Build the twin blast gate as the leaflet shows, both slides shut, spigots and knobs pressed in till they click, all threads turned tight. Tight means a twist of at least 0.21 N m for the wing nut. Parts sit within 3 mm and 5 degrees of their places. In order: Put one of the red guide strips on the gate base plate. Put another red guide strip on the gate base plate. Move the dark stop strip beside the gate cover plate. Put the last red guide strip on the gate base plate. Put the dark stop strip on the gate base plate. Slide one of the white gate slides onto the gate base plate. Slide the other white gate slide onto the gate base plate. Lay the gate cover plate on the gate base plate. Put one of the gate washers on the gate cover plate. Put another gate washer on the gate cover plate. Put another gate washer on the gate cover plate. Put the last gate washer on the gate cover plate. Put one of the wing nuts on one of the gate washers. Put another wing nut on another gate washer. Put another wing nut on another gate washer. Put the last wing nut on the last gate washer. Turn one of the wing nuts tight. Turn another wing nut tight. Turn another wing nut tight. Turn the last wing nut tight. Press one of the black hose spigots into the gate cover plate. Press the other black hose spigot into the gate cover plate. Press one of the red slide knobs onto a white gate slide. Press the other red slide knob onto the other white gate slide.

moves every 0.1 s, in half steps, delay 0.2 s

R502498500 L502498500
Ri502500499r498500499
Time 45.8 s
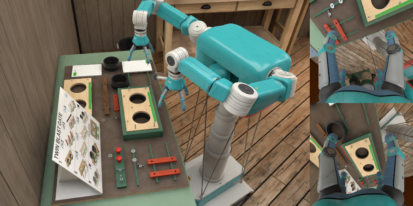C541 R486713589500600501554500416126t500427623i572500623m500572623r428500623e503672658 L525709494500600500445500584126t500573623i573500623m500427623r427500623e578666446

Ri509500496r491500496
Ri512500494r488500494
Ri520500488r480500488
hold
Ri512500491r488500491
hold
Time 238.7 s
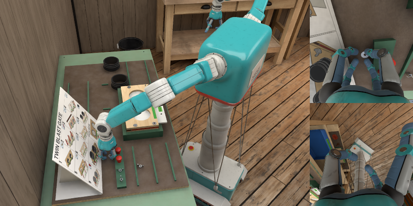C541 R602729699500600500576500435027t500480611i596500608m500521611r405500610e674668706 L451776469499600500565501576025t500519623i519500623m500481623r481500623e508678467

hold
hold
hold
Lt500497500i497500500m500503500r503500500
Lt500496500i496500500m500505500r504500500
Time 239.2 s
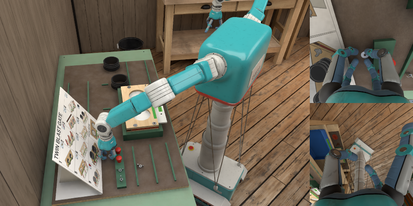C541 R602729699500600500576500435027t500480611i596500608m500521611r405500610e674668706 L451776469499600500565501576025t500519623i519500623m500481623r481500623e508677467

Lt500496500i495500500r504500500
L502500500t500496500i495500500m500506500r505500500
Lt500496500i495500500m500506499r505500500
Lt500496500i495500500m500506500r499500500
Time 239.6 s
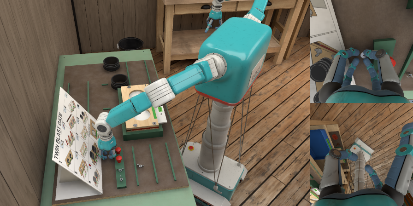C541 R602729699500600500576500435027t500480611i596500608m500521611r405500610e674668706 L451776469499600500565501576018t500515623i515500623m500484623r484500623e508677466

Lt500501500i495500500m500506500r499500500
L500502500t500501500i495500500m500505500
Li495500500m500506500
Lt500501500i494500500m500506500
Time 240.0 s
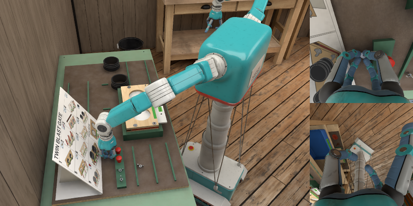C541 R602729699500600500576500435027t500480611i596500608m500521611r405500610e674668706 L451776469499600500565501576010t500514623i510500623m500490624r484500624e508677466

L500500500t500498499i497500498m500503498r503500498
Lt500494497i492500495m500508495r509500496
Lt500493498i490500494m500510494r510500496
Lt500493498i491500495
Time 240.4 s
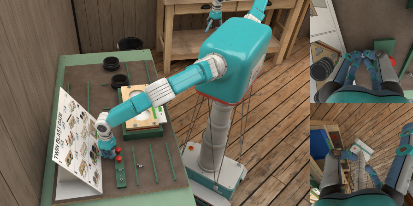C541 R602729699500600500576500435027t500480611i596500608m500521611r405500610e674668706 L451776469499600499565501576008t500514623i507500624m500493624r485500623e508677466

hold
Lt500494497
hold
hold
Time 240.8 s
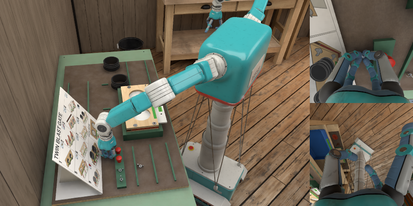C541 R602729699500600500576500435027t500480611i596500608m500521611r405500610e674668706 L451776469499600500565501576006t500513624i507500623m500494623r485500623e508677466

L502500500t500493496i490500494m500510494r510500495
L504500500r511500495
Li489500494
hold
hold
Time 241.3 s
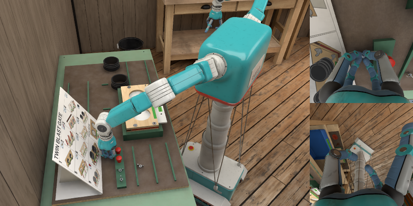C541 R602729699500600500576500435027t500480611i596500608m500521611r405500610e674668706 L451776469499600500565501576006t500513623i507500623m500494623r485500623e509677466

hold
L504498498
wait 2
L500498500
hold
